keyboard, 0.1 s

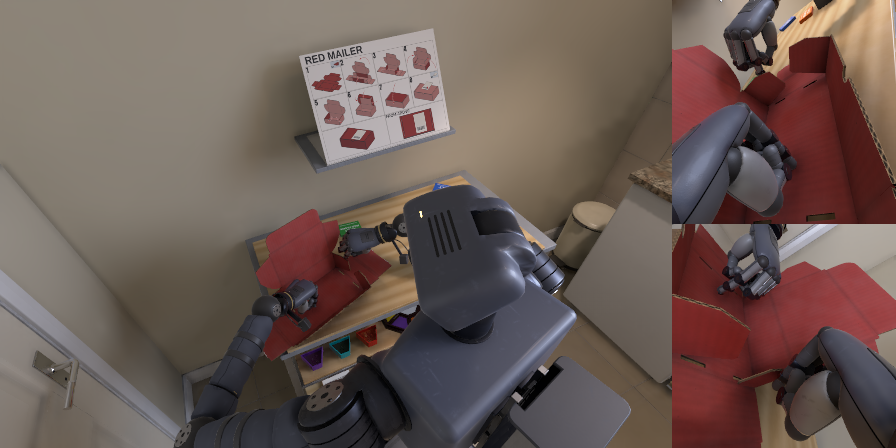R -29 871 766, -51 83 21, -84 -43 -34, 0, tips 21 44 80, 18 47 124, 6 44 74, -10 40 66, -22 38 60. L -132 913 618, 15 96 23, -53 28 -80, 0, tips 21 -44 80, 18 -43 122, 6 -44 74, -10 -40 66, -22 -39 59. Base. Camera 940, -5 69 73, 100 7 0

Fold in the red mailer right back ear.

R> a12 s5 k1 l2
